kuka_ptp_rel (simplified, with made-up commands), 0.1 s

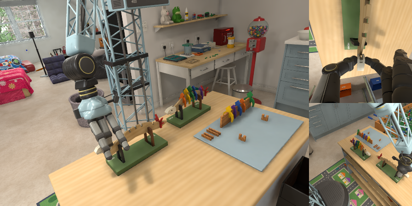R joints 49 81 -1 68 29 23 -73, 636 -595 125, 25 -3 -97, 97 -3 25, 14, tips 0 -19 175, 30 105 172, 0 18 176, -30 95 176. Torso joints 926. Camera 1201 -792 542, -71 55 -44, 65 75 -10

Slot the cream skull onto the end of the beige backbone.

PTP_REL {A1 -3.15, A2 1.41, A3 -4.31, A4 -3.21, A5 -0.96, A6 4.44, A7 4.83}
GRIP(0.0)
